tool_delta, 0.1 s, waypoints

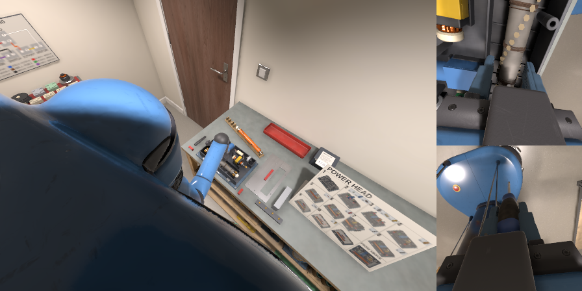R 234 931 -145, 0 100 0, 66 0 -75, 30. L 17 849 453, 0 100 0, -69 0 -72, 46. Base. Head 44 56. Camera 1728, 0 83 56, 100 0 0

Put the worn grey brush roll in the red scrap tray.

R500500499499500500470 L500500499499500499460 B500500500 E496500
